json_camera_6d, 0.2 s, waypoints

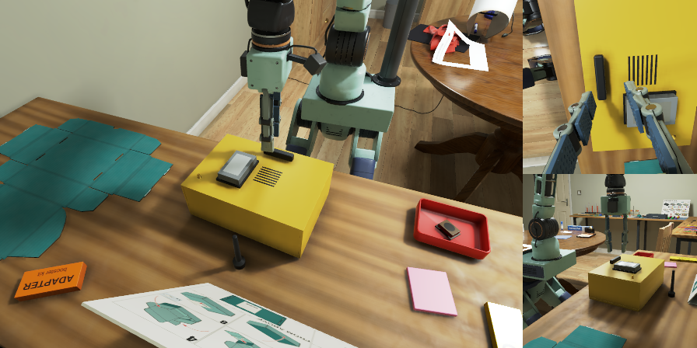R 19 -82 613, 2 72 69, -25 67 -70, 42. Base. Camera 545, -4 -71 -71
{"arm": {"position": [0.019, -0.082, 0.613], "rotation": [0.968, 0.159, -0.192, -0.249, 0.674, -0.696], "gripper": 0.042}, "base": [0.000, 0.000, 0.000]}

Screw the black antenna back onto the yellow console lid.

{"arm": {"position": [0.002, -0.056, 0.574], "rotation": [0.994, -0.090, 0.061, 0.107, 0.691, -0.715], "gripper": 0.042}, "base": [0.000, 0.000, 0.000]}
